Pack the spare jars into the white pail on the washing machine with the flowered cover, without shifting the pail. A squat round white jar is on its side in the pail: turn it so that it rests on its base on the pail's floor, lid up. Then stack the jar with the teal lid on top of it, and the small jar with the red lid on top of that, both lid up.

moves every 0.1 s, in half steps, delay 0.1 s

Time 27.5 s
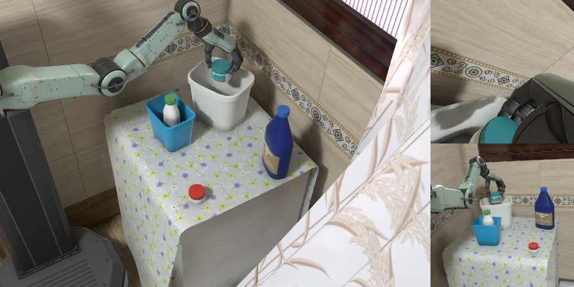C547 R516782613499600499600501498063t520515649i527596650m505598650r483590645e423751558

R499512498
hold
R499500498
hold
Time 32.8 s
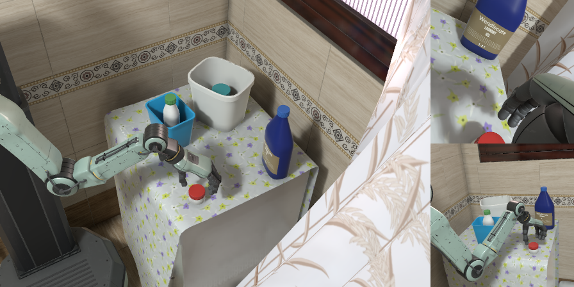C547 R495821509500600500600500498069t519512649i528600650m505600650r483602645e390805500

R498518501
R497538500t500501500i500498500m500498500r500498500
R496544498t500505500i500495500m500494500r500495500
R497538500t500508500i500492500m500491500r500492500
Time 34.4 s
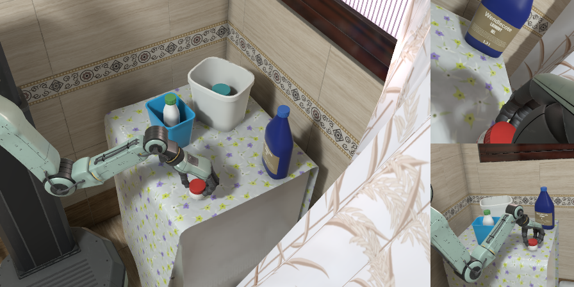C547 R496822512500600500600500498047t520522648i527587650m505590650r483582645e390805501

R508412541
R510412550
R512416556
R514420562
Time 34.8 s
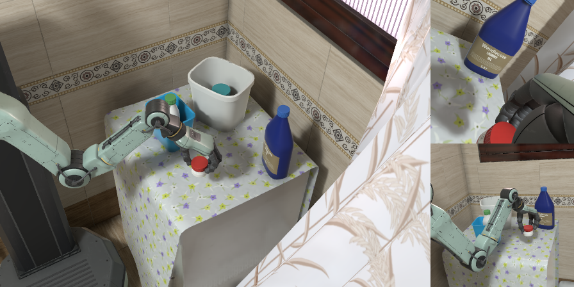C547 R498803523500600500600500498047t520522648i527587650m505590650r483582645e401799507

R515426566
R515434574
R517440580
R518448584
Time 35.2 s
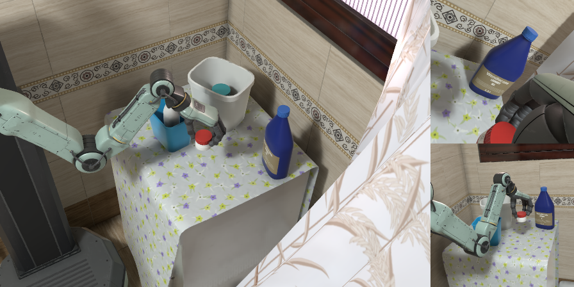C547 R501788539500600500600500498047t520522648i527587650m505590650r483582645e412790517

R519456588
R520464590
R520470593
R521478594
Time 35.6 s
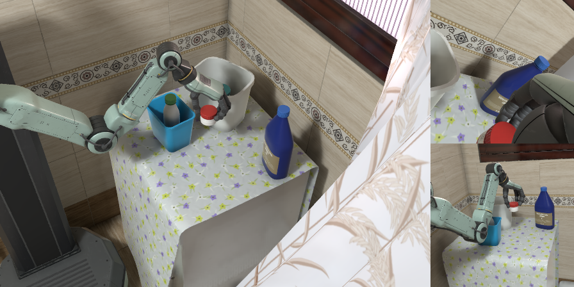C547 R505780560499600500600501498047t520522648i527587650m505590650r483582645e418781529

R520482597
R520486597
R520488597
R522490596
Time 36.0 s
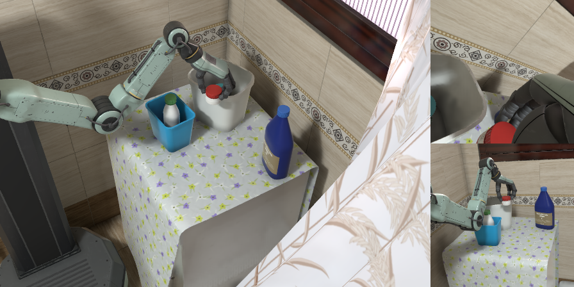C547 R510777584499600499600501498047t520522648i527587650m505590650r483582645e421771542

R522490596
R520490597
R520492597
R519510588t499520496m501491498
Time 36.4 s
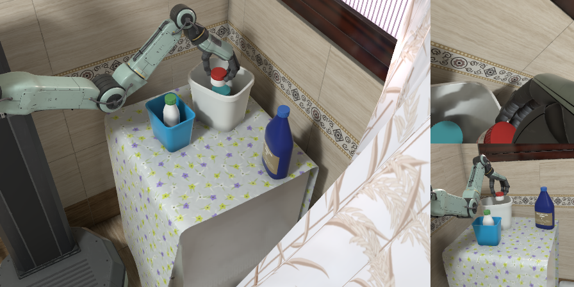C547 R514775603499600499600501498047t520522648i527587650m505590650r483582645e423757553

R517528572
R510540543
R506538515
R503524500
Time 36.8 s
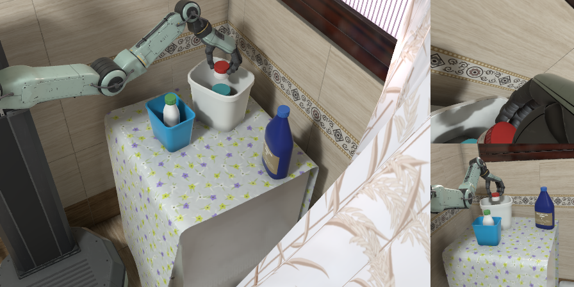C547 R516783614499600499600501498047t518522648i528587650m505590650r483582645e423751558

hold
hold
hold
R498522501
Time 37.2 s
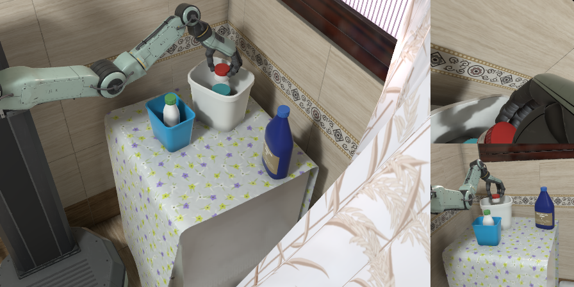C547 R516783614500600500600500498047t518522648i528587650m505590650r483582645e422752558

R498544504
R497552502t502520497
R498546501
R500538500
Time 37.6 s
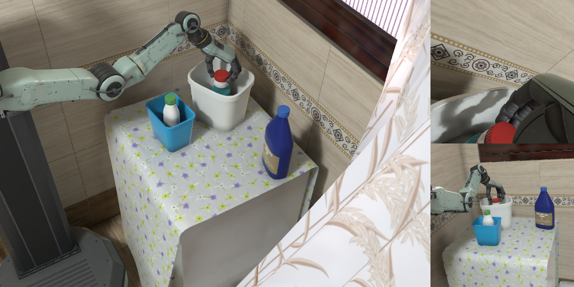C547 R516794614500600500600500498047t519522649i528587650m505590650r483582645e421756557

R500524500t501515497i499491498m501493498
R499510498t500505499i500497499m500498499
R499506498t499500500i500501500m500501500
R500502500t499500500r500501500
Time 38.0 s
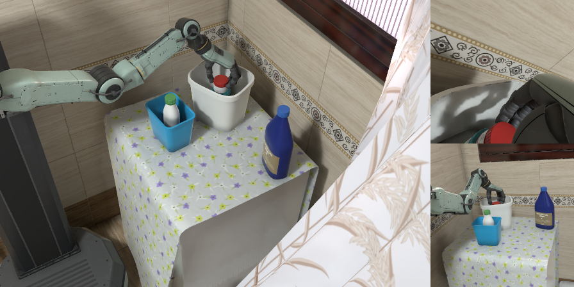C547 R516798614500600500600500498049t519521649i528588650m505591650r483582645e420757556

Rt500499500i500501500m500501500r500502500
Ri500501500m500501500
Rt500498500i500503500m500503500r500504500
Rt500494500i500507500m500506500r500509500
Rt500493500i500509500m500506500r500513500
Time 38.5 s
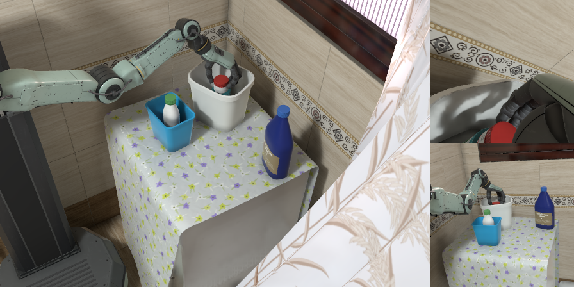C547 R516798614500600500600500498056t519518649i528592650m505595650r483587645e420757556

Rt501496500r500512500
hold
R500496500
R500474500
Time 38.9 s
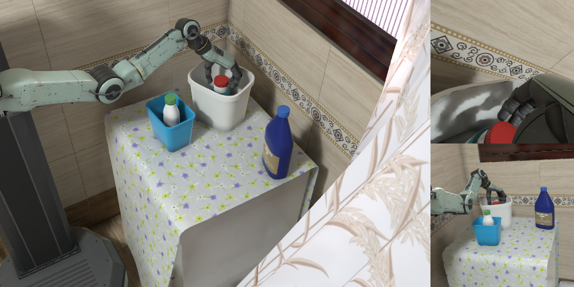C547 R516798614500600500600500498065t519514649i528598650m505598650r483599645e420757556

R500448500
R497422500
R492404496
R476402485t500496500i500504500m500504500r500504500
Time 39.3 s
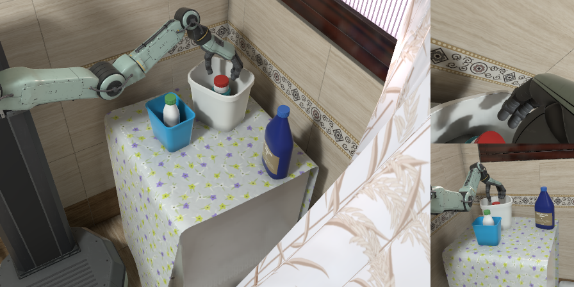C547 R515782614500600500600500498066t519514649i528598650m505599650r483599645e422752558

R460410473t500492500i500508500m500507500r500508500
R447424462t500490500i500510500m500510500r500510500
R443434460t500489500i499511500m500511500r500511500
R450452467t500490500i499510500m500510500r500510500
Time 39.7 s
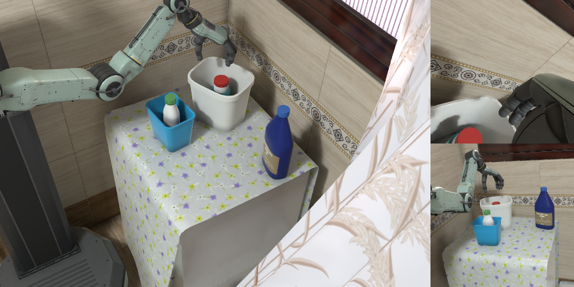C547 R503763606501600501600499498090t519502649i527611650m505611650r483612646e420756557

R466468478i500506500
R483486488
hold
R502500499
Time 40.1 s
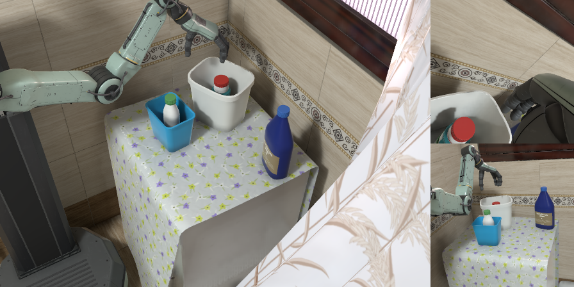C547 R500760604500600500600500498099t519497649i527615650m505615650r483616646e419758557

hold
hold
hold
hold
